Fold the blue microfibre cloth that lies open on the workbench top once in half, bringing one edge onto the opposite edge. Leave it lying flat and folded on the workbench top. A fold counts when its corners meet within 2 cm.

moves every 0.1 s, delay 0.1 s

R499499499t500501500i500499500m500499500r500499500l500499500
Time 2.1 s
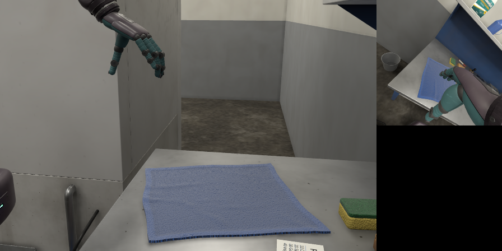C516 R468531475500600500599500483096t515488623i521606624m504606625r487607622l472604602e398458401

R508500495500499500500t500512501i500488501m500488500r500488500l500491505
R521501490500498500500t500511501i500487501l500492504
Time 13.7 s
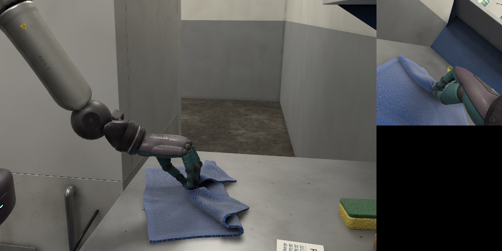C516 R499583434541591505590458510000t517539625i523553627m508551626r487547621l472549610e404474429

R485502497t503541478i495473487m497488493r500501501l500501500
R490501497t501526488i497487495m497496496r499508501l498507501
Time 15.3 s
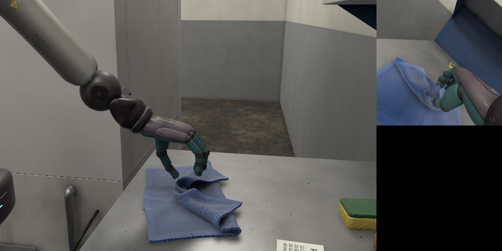C516 R499576434523597502597477511031t515524624i521570625m504570625r488570622l472573609e402467420

hold
R502499499
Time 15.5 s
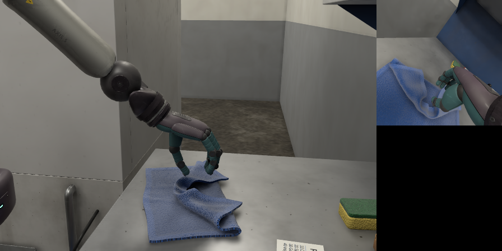C516 R504576434516599501598484511031t515524624i521570625m504570625r488570622l472573609e406468420

hold
hold
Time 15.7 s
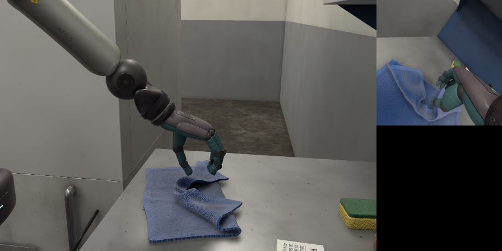C516 R505576434515599501598485511031t515524624i521570625m504570625r488570622l472573609e407468420

hold
hold
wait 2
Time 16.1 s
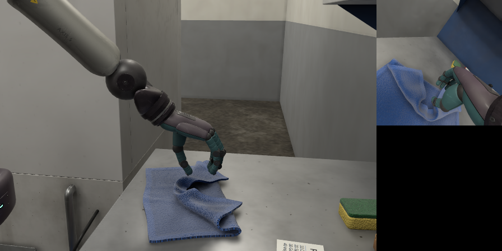C516 R505576434515599501598485511031t515524624i521570625m504570625r488570622l472573609e407468420

hold
R502499499500500501500t500505500i500496500m500495500r500495500l500495500e507498494
R514500501500500504500e525495481
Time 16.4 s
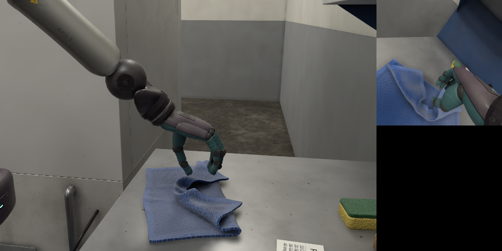C516 R505576434515599501598485511031t515524624i521570625m504570625r488570622l472573609e407468420

R527500503500500507500t500505500i500496500m500495500r500495500l500495500e544494467
R537505505499501509500t500504500i500496500m500495500r500495500l501495500e557499464
